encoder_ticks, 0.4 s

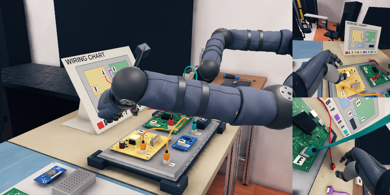R joints 94 -4 -105 86 -113 109 -77, 497 12 45, -16 -37 -91, 91 -41 0, 18, tips 15 24 125, 15 69 126, 6 44 74, -10 40 66, -21 39 60. L joints 69 54 -41 44 112 -84 -10, 622 429 167, -14 -72 -68, -98 19 0, 17, tips 15 -24 125, 15 -70 126, 7 -43 74, -10 -40 66, -21 -39 59. Torso joints 637. Camera 383 1068 425, 26 -91 -31, -96 -28 0
3112,2008,855,3022,766,3289,1173,18,15,24,125,15,69,126,6,44,74,-10,40,66,-21,39,60,2837,2663,1584,2549,3325,1093,1933,17,15,-24,125,15,-70,126,7,-43,74,-10,-40,66,-21,-39,59,637

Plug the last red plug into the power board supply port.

3027,2004,889,2999,677,3316,1150,18,15,24,125,15,70,126,6,44,74,-10,40,66,-21,39,60,2834,2664,1585,2551,3325,1094,1933,17,15,-25,125,15,-69,126,7,-43,74,-10,-41,66,-21,-39,59,638
